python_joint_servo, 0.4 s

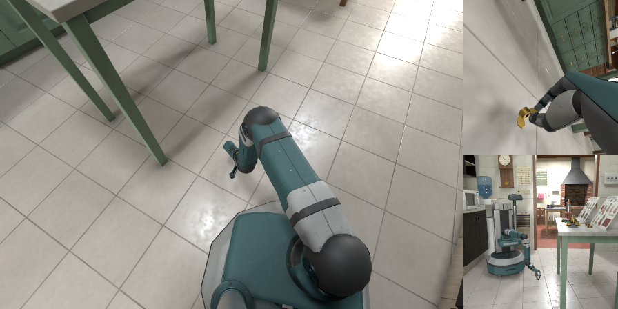R joints -32 87 91 -52 -27, 541 297 55, 44 -5 -90, 57 79 23, 0, tips 16 37 124, 16 58 125, 7 45 62. Torso joints 108. Base. Head 12 62. Camera 3 186 1041, 46 10 -88, 21 -98 0
arm.servo_j([-0.557, 1.513, 1.580, -0.908, -0.476])
arm.gripper.move(0.000)
arm.move_thumb(0.016, 0.037, 0.124)
arm.move_index(0.016, 0.058, 0.125)
arm.move_middle(0.007, 0.045, 0.062)
torso.move(0.108)
base.move(0.000, 0.000, 0.000)
head.move(0.211, 1.081)

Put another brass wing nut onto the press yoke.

arm.servo_j([-0.585, 1.517, 1.572, -0.897, -0.761])
arm.move_thumb(0.016, 0.048, 0.120)
arm.move_index(0.018, 0.048, 0.122)
head.move(0.212, 1.081)
